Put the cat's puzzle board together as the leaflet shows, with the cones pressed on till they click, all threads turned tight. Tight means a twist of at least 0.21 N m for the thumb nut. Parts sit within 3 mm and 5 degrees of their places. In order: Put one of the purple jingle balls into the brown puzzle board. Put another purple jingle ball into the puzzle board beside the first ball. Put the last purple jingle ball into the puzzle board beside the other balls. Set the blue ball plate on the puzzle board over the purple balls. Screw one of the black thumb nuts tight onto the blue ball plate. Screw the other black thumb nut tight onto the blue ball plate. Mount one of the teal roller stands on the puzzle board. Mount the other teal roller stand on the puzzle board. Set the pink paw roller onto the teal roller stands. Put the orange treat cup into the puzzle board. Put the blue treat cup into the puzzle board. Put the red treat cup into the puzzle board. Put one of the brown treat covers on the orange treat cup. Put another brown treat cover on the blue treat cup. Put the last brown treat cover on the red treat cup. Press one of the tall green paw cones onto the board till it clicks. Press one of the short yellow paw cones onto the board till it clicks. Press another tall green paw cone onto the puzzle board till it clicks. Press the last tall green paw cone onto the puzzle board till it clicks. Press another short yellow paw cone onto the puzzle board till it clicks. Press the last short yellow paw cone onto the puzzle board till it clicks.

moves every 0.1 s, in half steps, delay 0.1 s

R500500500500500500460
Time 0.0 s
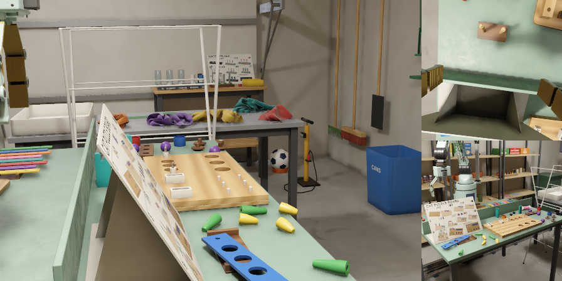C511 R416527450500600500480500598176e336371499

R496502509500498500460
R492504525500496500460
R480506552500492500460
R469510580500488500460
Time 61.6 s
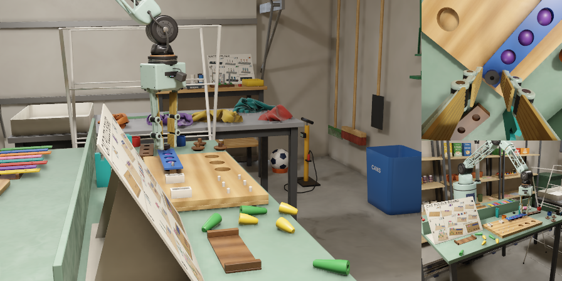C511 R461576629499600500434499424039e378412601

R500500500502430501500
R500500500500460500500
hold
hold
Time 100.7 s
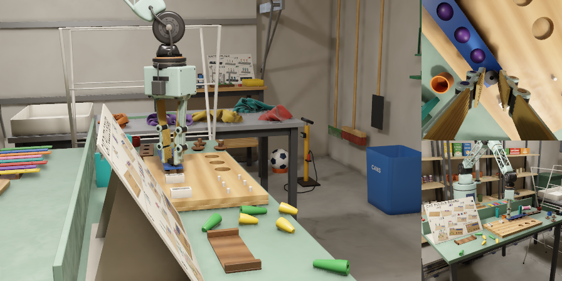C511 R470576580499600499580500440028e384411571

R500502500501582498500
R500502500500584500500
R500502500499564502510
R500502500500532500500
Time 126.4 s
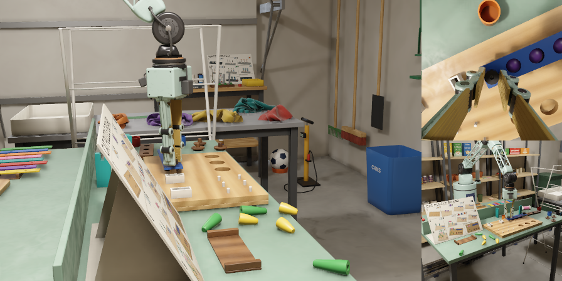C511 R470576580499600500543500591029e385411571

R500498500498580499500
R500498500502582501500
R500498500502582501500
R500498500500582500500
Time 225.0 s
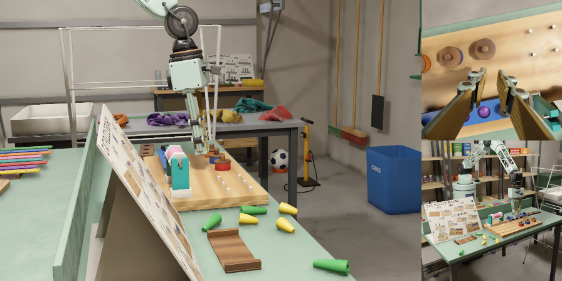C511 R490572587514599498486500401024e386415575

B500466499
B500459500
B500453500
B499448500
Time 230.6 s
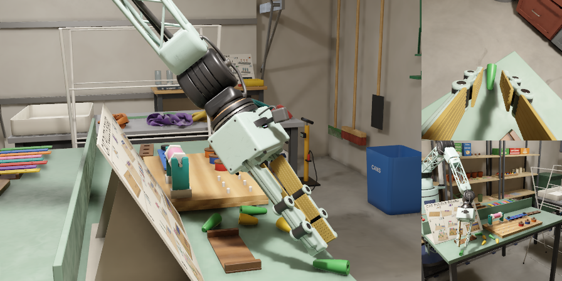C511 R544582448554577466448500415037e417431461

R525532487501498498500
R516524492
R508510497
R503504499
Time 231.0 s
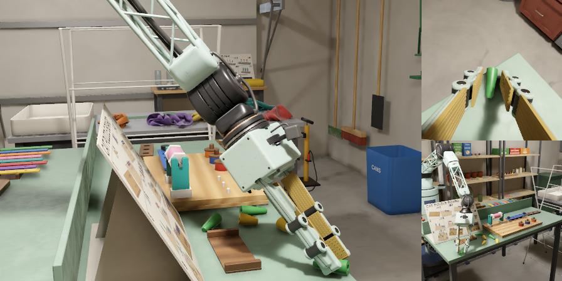C511 R548588445555577467449500414037e421438458

hold
R500500500500500500463
hold
hold
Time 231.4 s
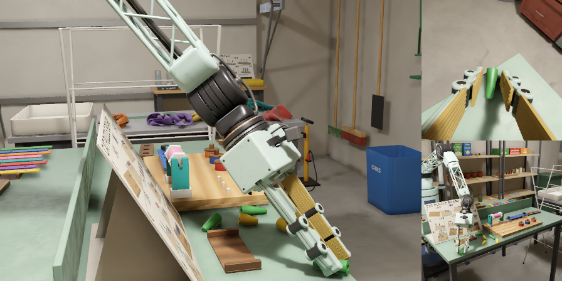C511 R548589445555577467449500414034e421439458

hold
hold
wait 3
R500484500
R497468501502500501500
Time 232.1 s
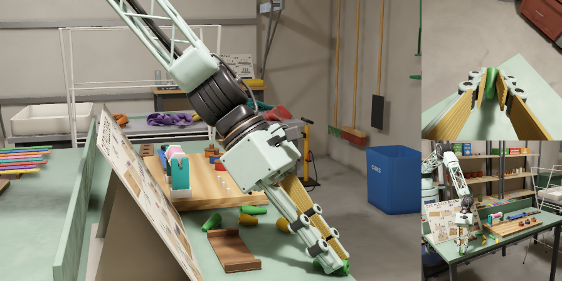C511 R548589445555577467449500414021e421439458

R474456511508502508500
R450458520514506514500
R436464529518508518500
R430472532520508524500
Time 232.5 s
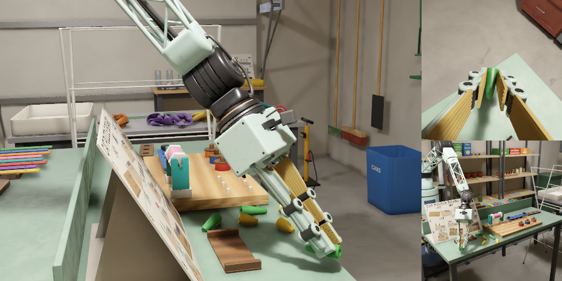C511 R544581447553580470448503415021e417430458

R431482536521508526500
R432484543521508526500
R437486552523510527500
R441490564525512528500
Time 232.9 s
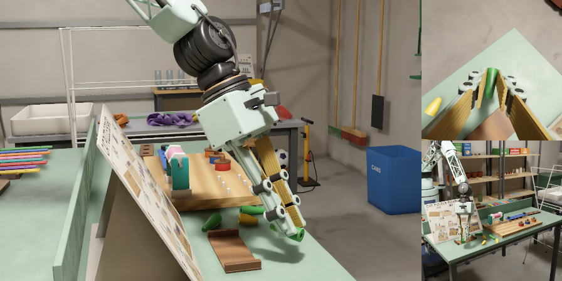C511 R530576455540589479442507419021e412419457

R444494576527514529500
R448498589528516531500
R451500597532516533500
R455500603536516533500
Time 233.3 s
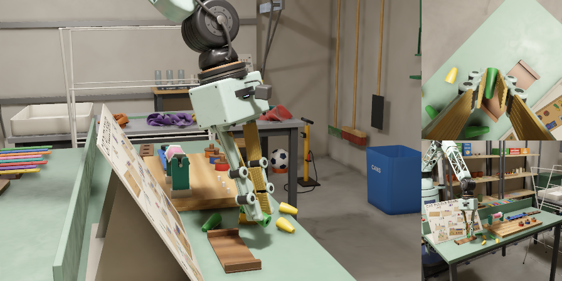C511 R518574471522597492432509427021e411417459

R455500603540518530500
R454502604541518530500
R455502603541518530500
R457500603543518531500
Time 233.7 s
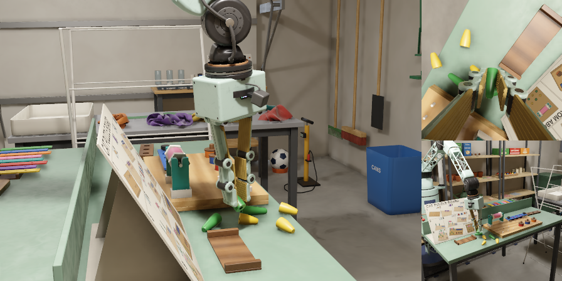C511 R509574492503599513421511439021e413422461

R459500602545516532500
R468502603548514531500
R480502604548514531500
R496502602550512532500
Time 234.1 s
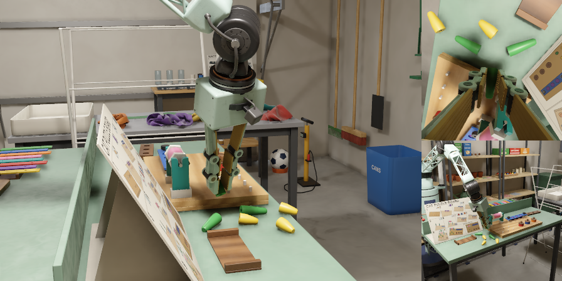C511 R501574514487591540413509452021e417430461

R513504599551510532500
R522504592550508532500
R524506584545508527500
R519512564535508519500
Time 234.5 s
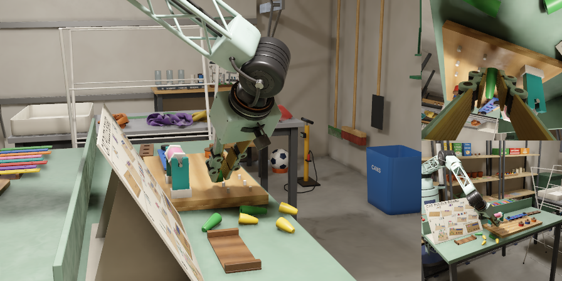C511 R503574534473572565409502460021e425455460

R512520540526506511500
R506518518517504505500
hold
R500504500
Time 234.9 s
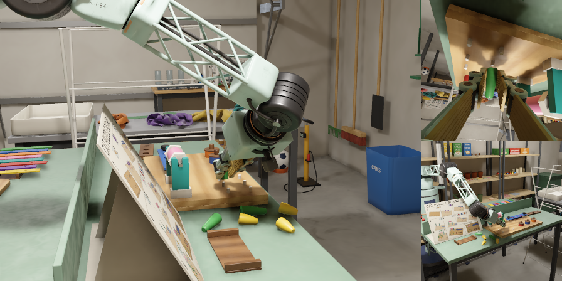C511 R506577544469557576407500462021e429475460

R500500500
hold
R500502500497500501500
R500508500
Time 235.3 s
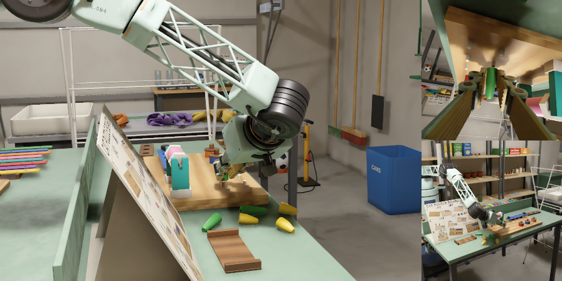C511 R506578544470556577407501463021e430476460

R500514500
R500518500
R500520500
R499520502
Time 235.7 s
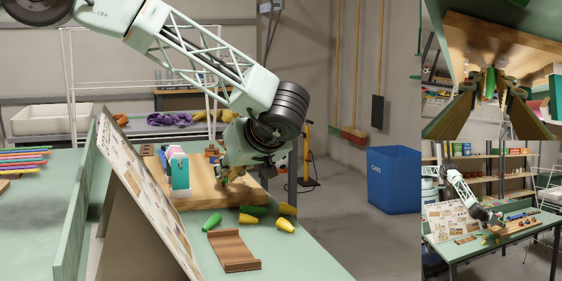C511 R506580544469556577407500463021e430478460

R499518502
R498516504
R498518504
R498518504
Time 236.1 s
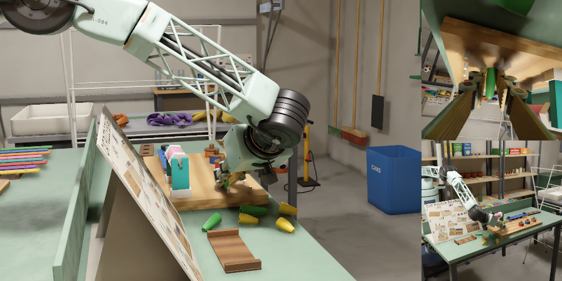C511 R506582544469555578407500463021e430480460

R498514504
R499508502
R499502502
R502496501
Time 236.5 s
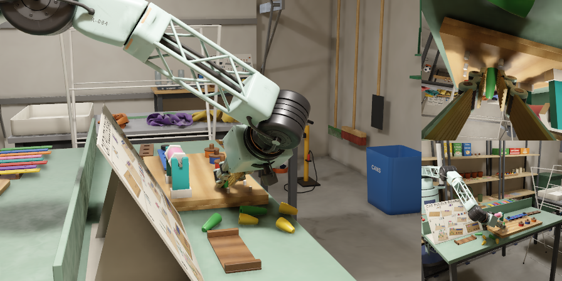C511 R506583544469555578407500463021e430480460

R500492500
hold
hold
R502492501502500501511
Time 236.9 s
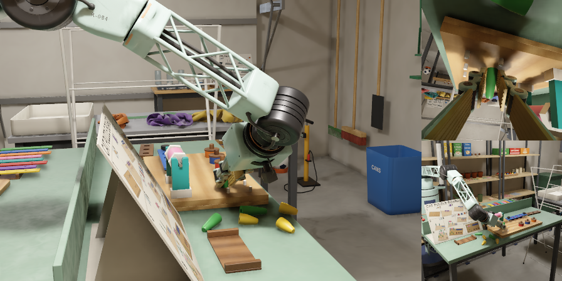C511 R506582544470557576407500463021e430478460

hold
hold
R499502497
hold
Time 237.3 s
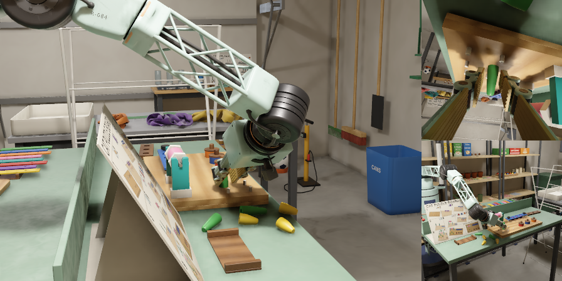C511 R507581544470557577407500463032e430478460

hold
hold
R505492489
R512482477498500499512
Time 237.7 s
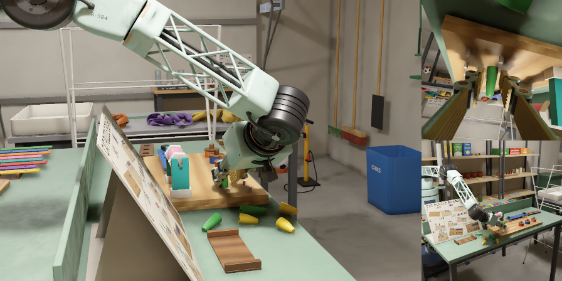C511 R506582544469556577407500463032e430478460

R522474464496498494500
R528474460490496487500
R533476462480490474500
R537480470471484462500
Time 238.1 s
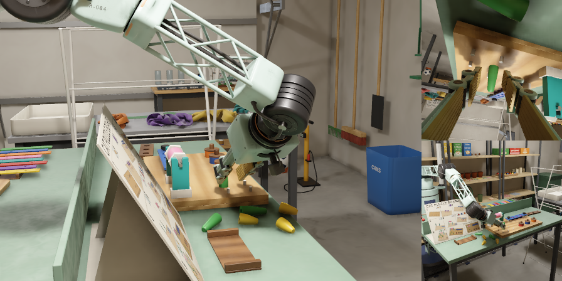C511 R510577537471560575408503462044e430475457

R537484474462480456500
R539484473459478457500
R542482472458478456500
R541486474455476457500
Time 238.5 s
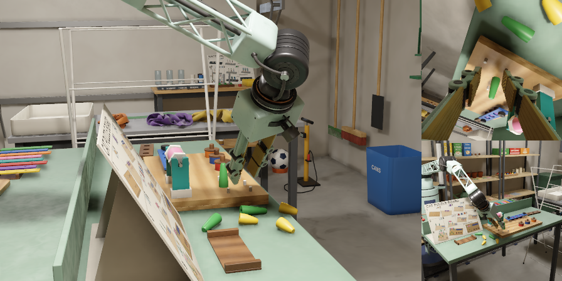C511 R518574530482581556416517448044e427460462

R541484476453474461500
R541484474453474463500
R542486472451474467500
R541484474450472468500
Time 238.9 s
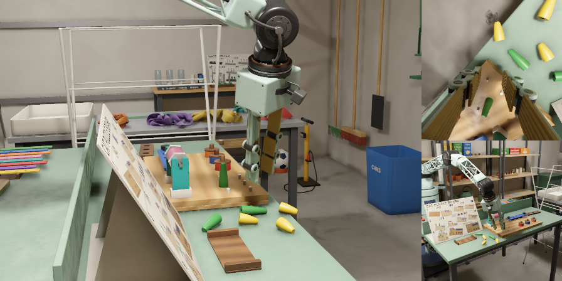C511 R526571524497596528433519428044e422450471

R538490477449474472500
R534498480452476475500
R524512489468486484500
R516526492484494491500
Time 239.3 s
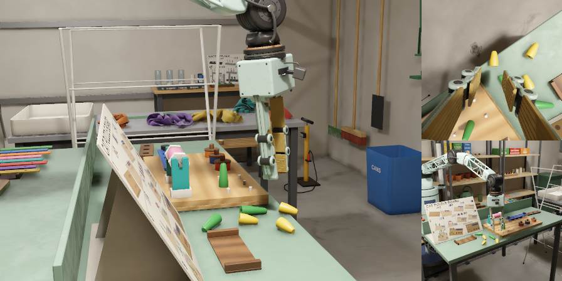C511 R534568518511599498450504413044e418450483

R506522496
hold
R499500502
hold
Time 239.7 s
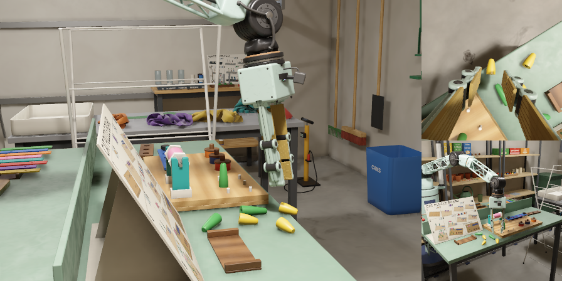C511 R536572517515599492453500412044e418453485

R501502498500500500493
R503510499500498500500
R505522498500496500500
R508540497500492500500
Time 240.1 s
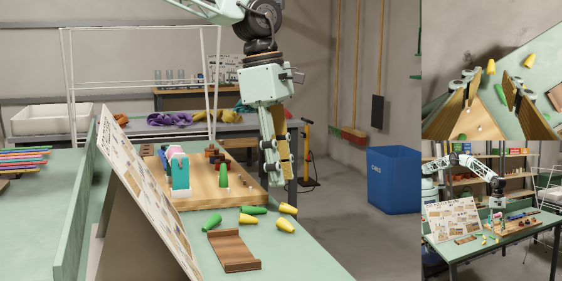C511 R536573517515599491453499412044e418453485

R510552496501490498500
R510556496
R508552497
R507540499501498498500
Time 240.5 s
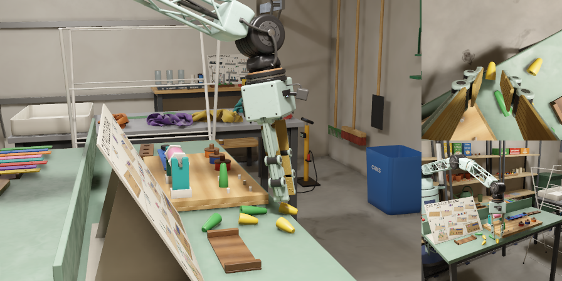C511 R538583516515599492458499409037e420461485

R505528498
R503516499
hold
hold
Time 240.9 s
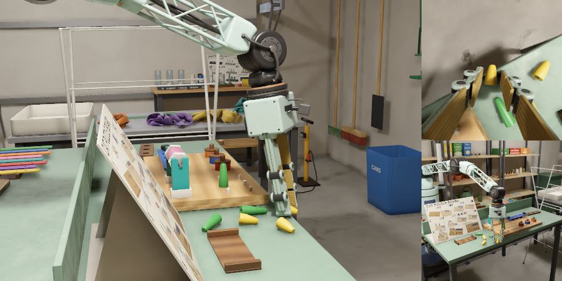C511 R539589516516598492459500409037e421465485

R500498500500500500463
hold
hold
hold
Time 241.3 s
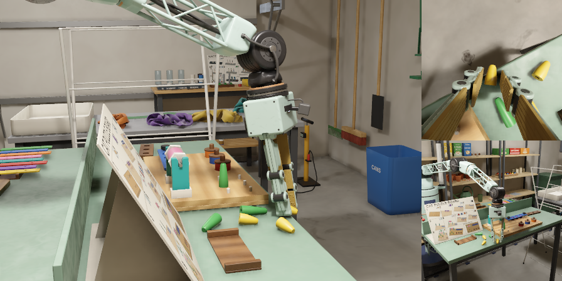C511 R539589516516598493459500409031e421465485

hold
hold
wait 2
R493488497500506500500
R483478489502512501500
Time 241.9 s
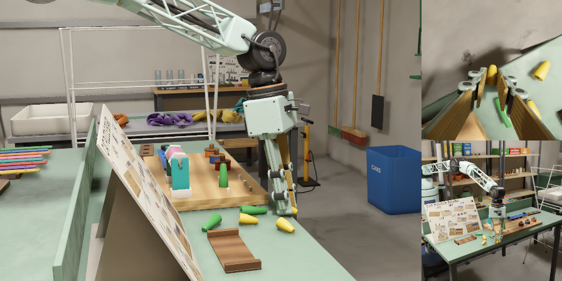C511 R539589516516598492458500409023e421465485

R459470468502528501500
R438474441503546503500
R437480417502560505500
R452486402501568507500
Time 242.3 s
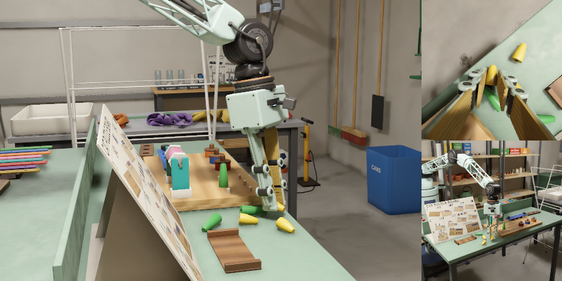C511 R529584508515598491437503422023e418449482

R465500392499574508500
R473504389497572507500
R490506390496568505500
R507514395496562505500
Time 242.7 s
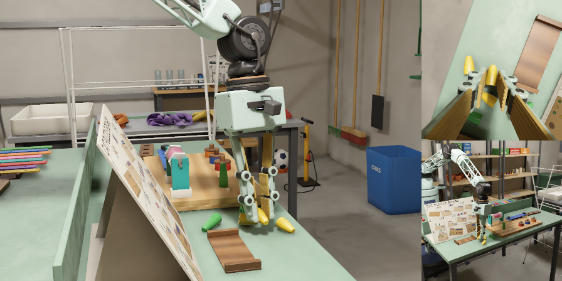C511 R521583486507599487407502463023e418439472

R518522414495550502500
R523524440496538500500
R517522470496520498500
R509520489496506498500
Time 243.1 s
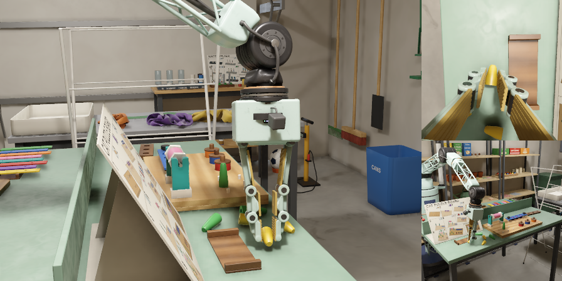C511 R524587470500599484400499497023e422446463

R503510497
hold
hold
hold
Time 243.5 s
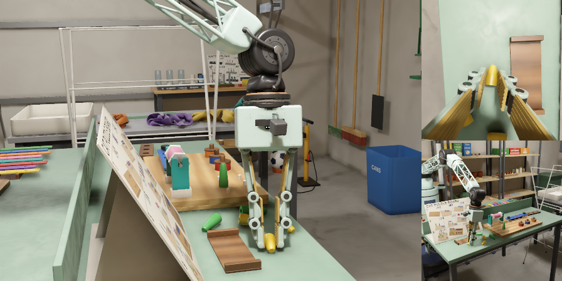C511 R525589469501598482400500497023e423448463

R500500500500500500513
hold
hold
hold
